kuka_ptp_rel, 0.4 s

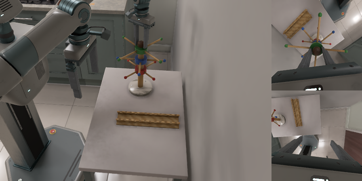R joints 133 32 -94 96 -51 105 -113, 498 -156 482, 0 0 -100, 0 -100 0, 128. L joints 135 54 -121 104 -64 91 115, 545 357 318, 0 -1 -100, -95 32 0, 44. Torso joints 602. Base. Camera 861 -749 1082, -22 69 -69, 95 30 0

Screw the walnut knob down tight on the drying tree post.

L: PTP_REL {A1 2.97, A2 -1.48, A3 -4.65, A4 -0.01, A5 1.44, A6 -2.20, A7 30.52}
